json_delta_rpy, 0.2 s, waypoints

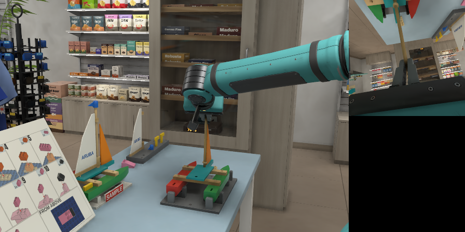R 387 -367 997, 0 -82 -57, 100 0 0, 6. Base. Camera 264 816 1258, 18 -96 -21, -98 -19 1

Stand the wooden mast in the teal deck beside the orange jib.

{"arm": {"position": {"x": 0.4, "y": 0.0, "z": -6.7}, "rotation": {"roll": 0.0, "pitch": -0.1, "yaw": 0.0}, "grip": 0.00}}
